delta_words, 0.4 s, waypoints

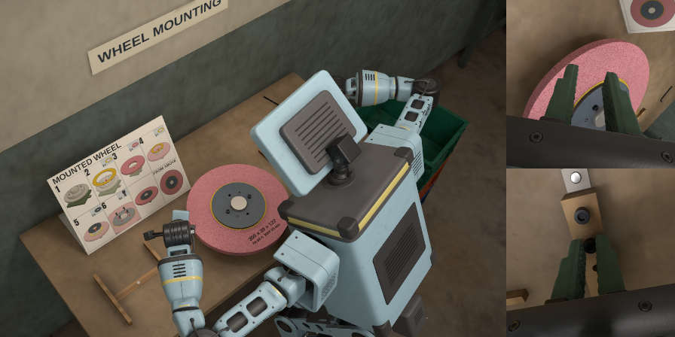R 390 1692 1432, 0 100 0, -66 1 75, 12. L -120 1541 883, -2 81 59, 5 -59 81, 25. Base. Camera 1733, 5 81 58, 100 -6 0

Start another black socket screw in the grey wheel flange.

R up 37 near 1 tipaway 0 close 12 L right 0 B500500500
